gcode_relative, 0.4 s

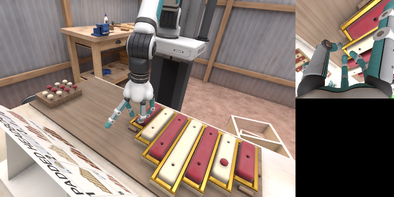R 596 181 113, 0 1 -100, 0 100 1, 29, tips 0 -22 147, 111 -36 131, 13 18 147, -13 18 146, -113 -37 129. Base. Camera 961 424 474, -73 -41 -54, -54 84 9

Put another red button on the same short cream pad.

G91 G1 X9.4 Y-96.6 Z0.4 A0.0 B0.0 C0.0 S28.3
